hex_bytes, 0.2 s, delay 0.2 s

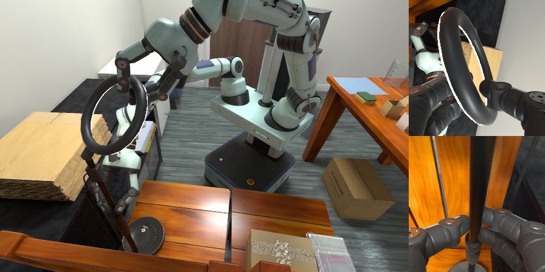R -267 568 334, -11 59 -80, -99 0 14, 5, tips 0 -18 176, 15 7 177, -15 12 178. L -159 222 414, -75 66 -5, -64 -74 -23, 6, tips 0 15 177, 15 -14 178, -15 -12 177. Camera 1372, 1 65 76, 100 -1 0

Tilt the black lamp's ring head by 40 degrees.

8027FB803800800800F28800800800800800800800800800800800800800800800C3080085F8008007737FF8007C0805
